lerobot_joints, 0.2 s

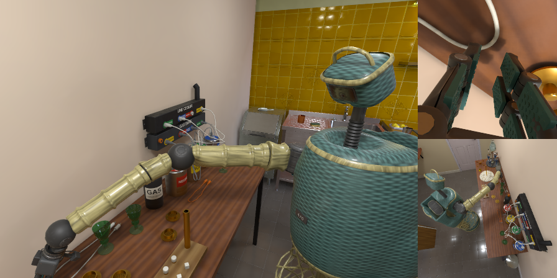R joints 96 13 53 46 -78 -47 39, 1116 -155 50, 46 -4 -89, 8 100 0, 26. Torso joints 685. Base. Camera 710 538 804, -26 -90 -35, -96 28 1
{"j1.pos": 95.9, "j2.pos": 13.1, "j3.pos": 53.0, "j4.pos": 45.6, "j5.pos": -77.5, "j6.pos": -47.3, "j7.pos": 39.4, "grip.pos": 24, "t1.pos": 685.0, "forward.pos": 0.0, "left.pos": 0.0, "turn_left.pos": 0.0}

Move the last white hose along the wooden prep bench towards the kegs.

{"j1.pos": 94.2, "j2.pos": 12.1, "j3.pos": 53.4, "j4.pos": 42.7, "j5.pos": -76.0, "j6.pos": -48.1, "j7.pos": 37.1, "grip.pos": 24, "t1.pos": 685.1, "forward.pos": 0.0, "left.pos": 0.0, "turn_left.pos": 0.0}
